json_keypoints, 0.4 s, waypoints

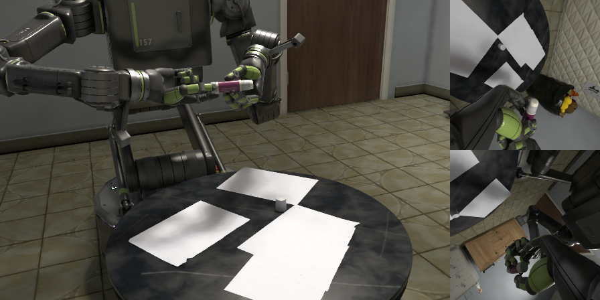R 462 26 672, 34 94 8, -87 34 -36, 38, tips 15 20 124, 24 74 125, 6 74 125, -10 40 66, -21 39 60. L 468 67 674, 56 -81 19, -34 -1 94, 15, tips 17 -31 124, 24 -61 126, 6 -60 125, -10 -43 56, -22 -42 51. Camera 1306 -210 869, -89 27 -35, 31 95 -5
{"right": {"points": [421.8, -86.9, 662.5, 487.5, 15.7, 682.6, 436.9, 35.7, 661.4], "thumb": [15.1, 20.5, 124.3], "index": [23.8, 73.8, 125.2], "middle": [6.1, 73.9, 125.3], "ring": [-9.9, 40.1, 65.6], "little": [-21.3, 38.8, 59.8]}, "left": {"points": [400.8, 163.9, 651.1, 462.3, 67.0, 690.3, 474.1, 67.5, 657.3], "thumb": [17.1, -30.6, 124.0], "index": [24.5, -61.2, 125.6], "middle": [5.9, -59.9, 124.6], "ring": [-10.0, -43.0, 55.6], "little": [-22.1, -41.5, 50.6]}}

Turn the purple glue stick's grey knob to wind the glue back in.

{"right": {"points": [416.8, -85.7, 668.1, 484.9, 15.6, 685.0, 437.0, 35.8, 664.9], "thumb": [15.5, 21.4, 124.0], "index": [23.8, 72.0, 125.2], "middle": [6.1, 72.9, 124.8], "ring": [-9.9, 40.0, 66.4], "little": [-21.3, 38.8, 58.9]}, "left": {"points": [401.0, 164.0, 650.9, 465.1, 67.3, 683.1, 471.9, 67.6, 664.0], "thumb": [20.1, -64.4, 109.0], "index": [20.5, -41.1, 117.5], "middle": [5.3, -45.2, 117.8], "ring": [-10.3, -42.3, 55.9], "little": [-21.4, -41.5, 51.4]}}
